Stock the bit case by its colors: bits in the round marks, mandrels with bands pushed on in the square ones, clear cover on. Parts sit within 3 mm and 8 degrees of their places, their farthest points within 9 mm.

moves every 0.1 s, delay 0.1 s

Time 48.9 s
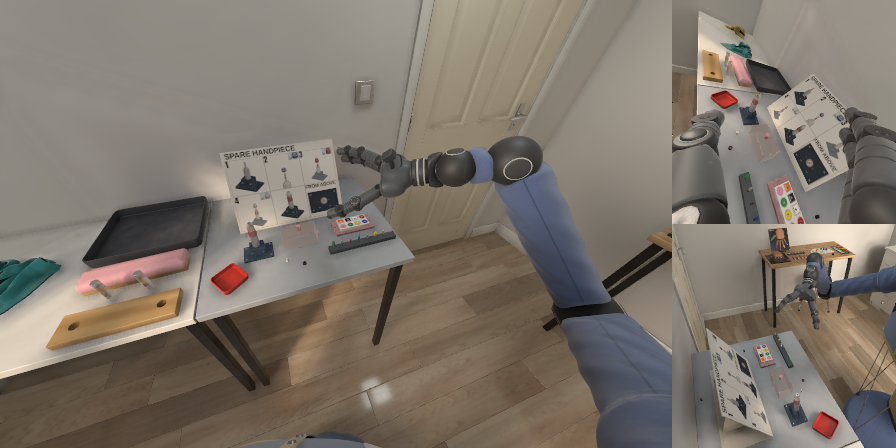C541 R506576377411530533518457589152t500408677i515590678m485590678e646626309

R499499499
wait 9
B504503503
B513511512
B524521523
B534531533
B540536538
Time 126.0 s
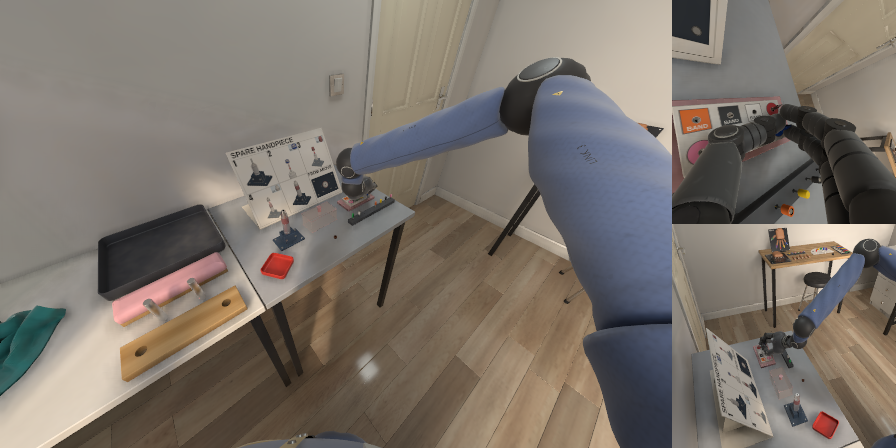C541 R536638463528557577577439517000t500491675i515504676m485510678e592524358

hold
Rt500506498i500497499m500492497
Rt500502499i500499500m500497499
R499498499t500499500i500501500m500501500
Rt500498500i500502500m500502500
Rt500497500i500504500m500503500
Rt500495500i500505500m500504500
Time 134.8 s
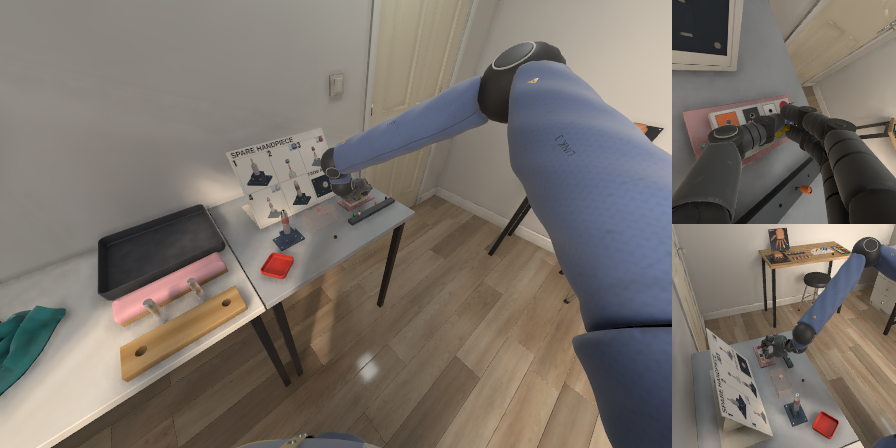C541 R530637459532559574581442511000t500490676i515504676m485513678e580519359

Rt500497500i500504500m500503500
R499495499t500495500i500506501m500504500
R498488496t500493500i500508501m500504499
R496480492t500495501i500507502m500502500
R493477480500499501500t500497500i500506501
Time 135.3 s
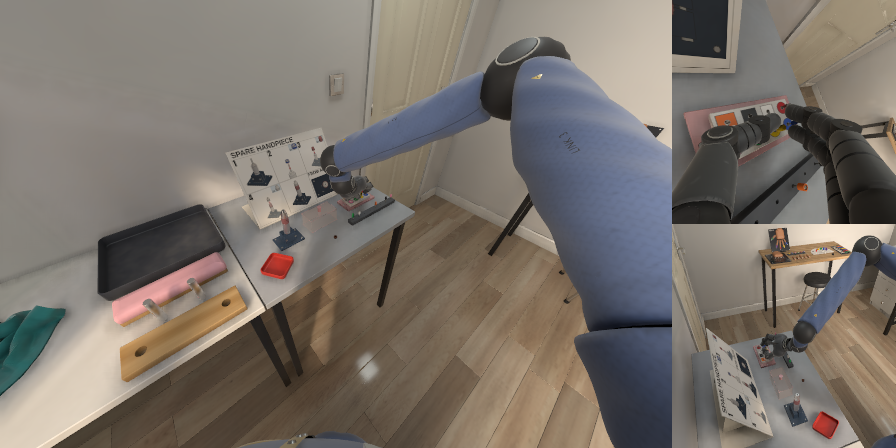C541 R530634458532559574581442511009t500483676i515512676m485517678e581517359

R490479467501498502500m500499500
R489484457502497503500i500502501
R487492451502496503500
R486497449502496503500e503490496
R486501449502496503500
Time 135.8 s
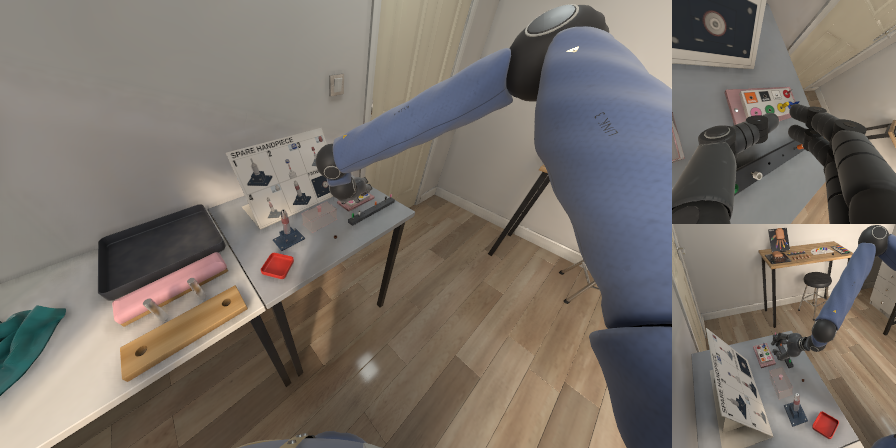C541 R524627439525558577583446514013t500482676i515516678m485517678e585509355

R487506453501496503500
R489511460501497502500
R492517475501498501500
R495521490
R498521499
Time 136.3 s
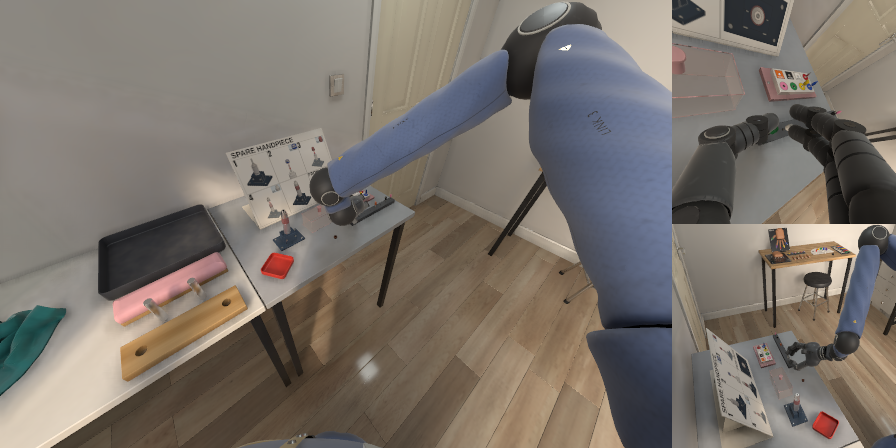C541 R519632421518557580584449517013t500482676i515516678m485517678e582508356

R499516502500500500500
R499508501
hold
R499499499
hold
Rt500503501i500495500m500496500
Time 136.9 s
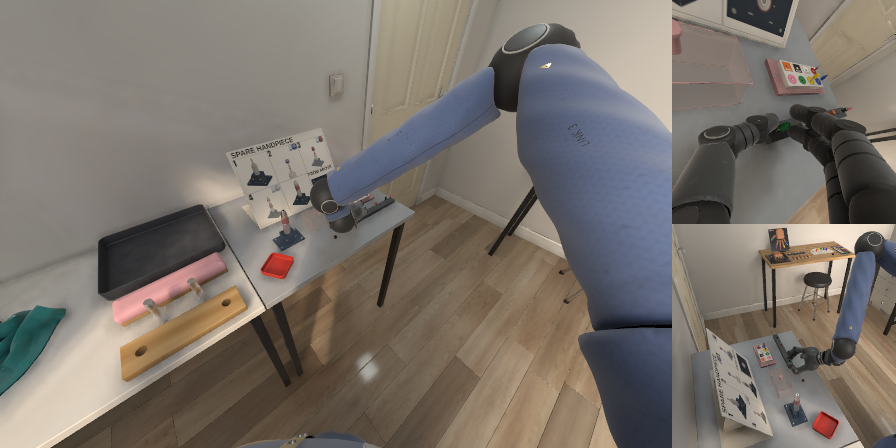C541 R519638421518557580584449517013t500482676i515516678m485517678e581514358

R499498499t500504501m500495500
Rt500504500i500494500
Rt500506500i500494500m500495500
Rt500506500i500495500m500495500
Rt500501499i500499499m500499499
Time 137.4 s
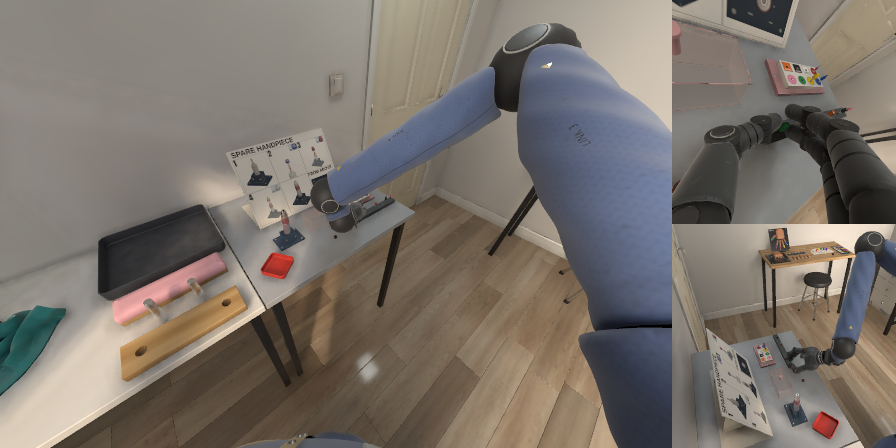C541 R519638421518557580584449517002t500487677i515509679m485512679e581514358

Rt500504497i500497498m500495497
Rt500508495i500495497m500492496
Rt500511495i500493497m500490496
Rt500509496
Rm500490496
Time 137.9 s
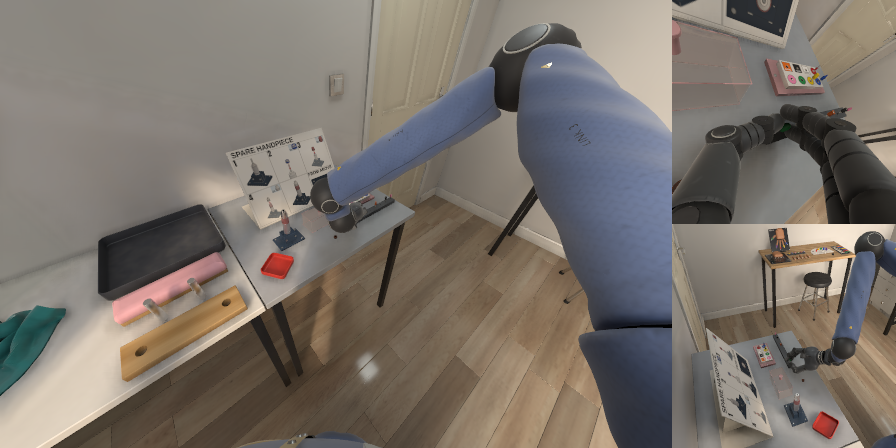C541 R519638421518557580584449517000t500489675i515504676m485512678e581514358

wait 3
R499497499
R499489499
R499481501
R500476509e510484493
R502476520500500499500e512486493
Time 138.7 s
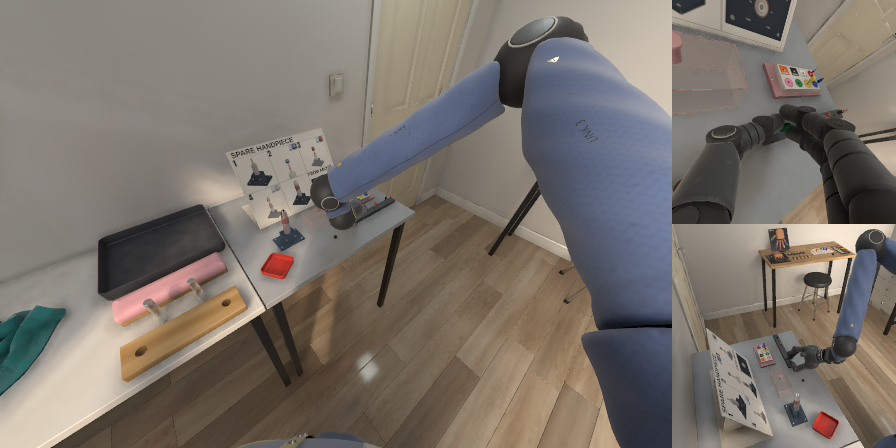C541 R519634421518557580584449517000t500489675i515503675m485512678e582511357

R504480534500500498500
R506487544500500497500
R506492548500500497500
R505497546500500497500
R504503538500499498500
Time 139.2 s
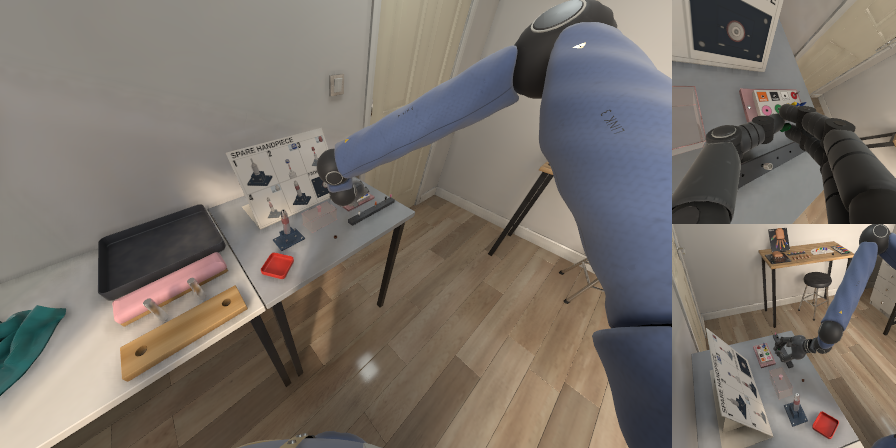C541 R522626440521557580582445517000t500489675i515503675m485512678e586508355

R503509529501499498500t500507497m500489496
R502512518
R500512508
R499508502
hold
